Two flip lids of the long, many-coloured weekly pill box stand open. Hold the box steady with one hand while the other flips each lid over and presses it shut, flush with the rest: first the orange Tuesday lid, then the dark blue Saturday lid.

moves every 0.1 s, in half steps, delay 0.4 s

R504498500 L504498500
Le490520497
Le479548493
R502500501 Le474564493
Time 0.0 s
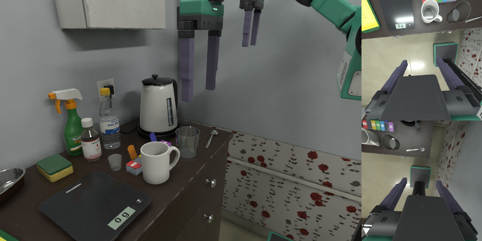C523 R558510436500600500553500585080e618464474 L511526347500600500553500585080e570476302

Le471570499
Le473564504
Le480548503
hold
Le491516504
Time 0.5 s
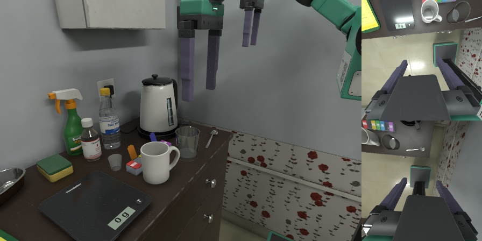C523 R558510436500600500553500585080e618464474 L511526347500600500553500585080e567485301

hold
hold
hold
hold
R502500501499500502460 L504500502500500500460
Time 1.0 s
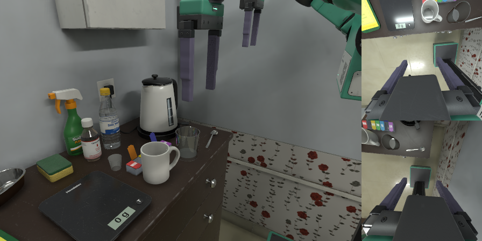C523 R558510436500600500553500585080e618464474 L512526347500600500553500585080e563495301

R494508499498502504460 L496504507501500503460e490512506
R483518498496504507460e496502498 L488510514501500503460e488510510
R464538495491508513460e491520509 L475524530502500505460e478514516
R446554492486512518460 L457536548504500509460e467520528
R432566492483514523460 L444544563504500509500e458526537
R426572491483516525500 L442548567504500509500
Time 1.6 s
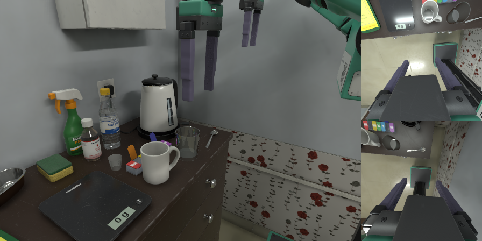C523 R557511435499600499554501584075e618465474 L511527347499600500553500585057e562497302

R424572490482516526500 L442550564505500512500
R425570488483516527500 L443548561507500513500
R428570487483516527500 L445548562507500513500
R428570487482516526500 L445548562505500512500
R424570490482518526500 L442550562505500512500
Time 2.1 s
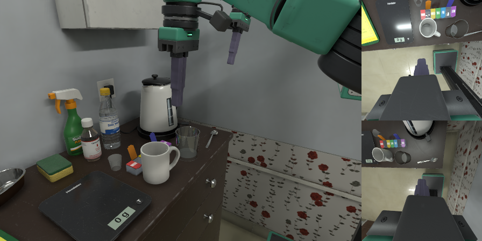C523 R541527433482598488561520577000e614473477 L499537360494600503553500585000e554503310

R423572491482518526500 L442550564507500513500
R426572491483516527500 L442550562507498513500
R430572488482516529500 L443550561505498512500
R437574483482516529500 L446556555505500512500
R441574478483516527500 L449562550507500513500
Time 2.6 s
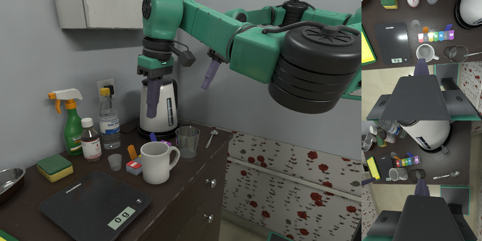C523 R520547430457588478564547561000e608486478 L482550377484598509553501585000e545511324

R449570476483516525500e476562460 L455564539508500511500
R460566477486516522500e483560459 L463560528506500510500
R473546483491512518500e489552465 L476544517
R486526488494506512500e494536477 L489528508502498505500
R497512496 L498512504
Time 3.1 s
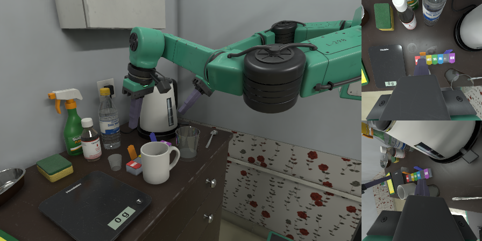C523 R500568426434570473558570542000e602504473 L466565393475596513553502585000e541517341

R503502499
hold
hold
hold
hold
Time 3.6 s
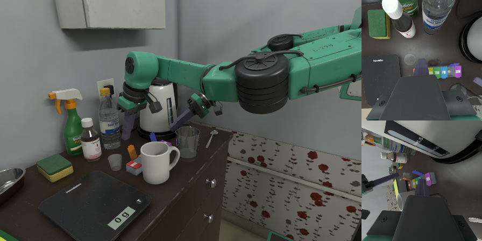C523 R493580422424559473551580531000e599515465 L459576398470594516552502585000e541521348

R507496499
R510494498 L507496499
hold
hold
hold
hold
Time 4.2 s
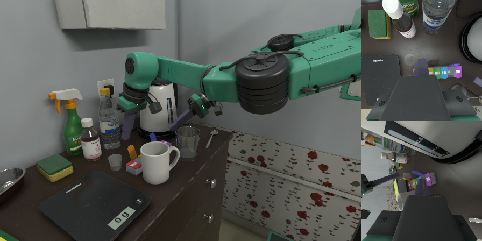C523 R493580421424559473551580531000e599515465 L459576398470594516552502585000e541521348

R497504496
R489514492
R483526489
R481532488 L504500500
R487530491 L501508503
R495524497 L498518504
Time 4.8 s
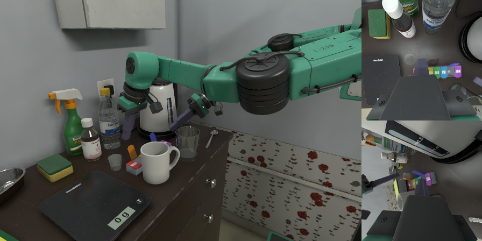C523 R492580421424559473551580531000e599515465 L459576398470594516552502585000e541521348

R500520500 L493536505
R503516499 L493548505500500500500
R504510500 L511528497497500494500
L529506484491500486500
L541496474490500481500
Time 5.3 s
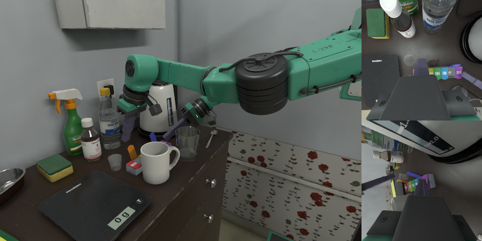C523 R488588419424559473551580531000e599528454 L459578398470594516552502585000e541521349

L547498470489500478500
L548508473489500478500
L543520475490500481500
L532526483492500485500
L519526490496500491500
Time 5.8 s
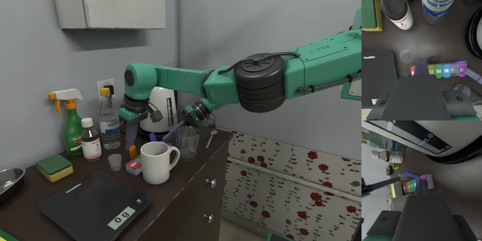C523 R487589419423558473550581531000e600530451 L463584395478597511552502585000e541522353

L509524496
L504522497
L503526499
L503532499498500499500
hold
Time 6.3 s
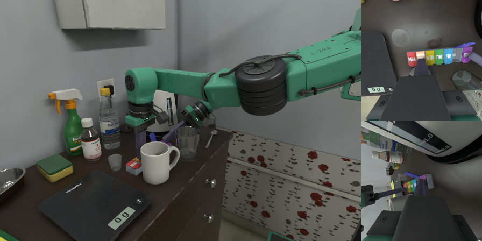C523 R487589419423558473550581531000e600530452 L472590390493600504552500585000e542523352

hold
hold
hold
L500516500
L497502505
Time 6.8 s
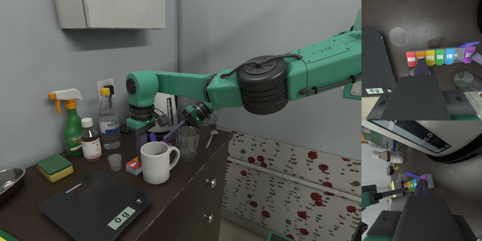C523 R488589419422557474550581531000e599531451 L472591390493600504553501585000e542523354

L488480523503500504500
L477462549507500513500
L469466576511500522500
L469480594514500525500
L485494594512500520500e507496538
L507502582509500514500
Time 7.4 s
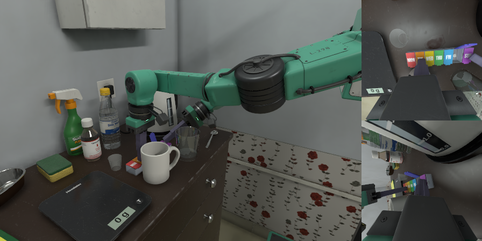C523 R488589419423558473550581531000e600531452 L471590392493600504553501585000e541523355

L527504561503500506500
L539504538499500497500
L544498507496500491500
L548492482493500487500
L550498470490500484500
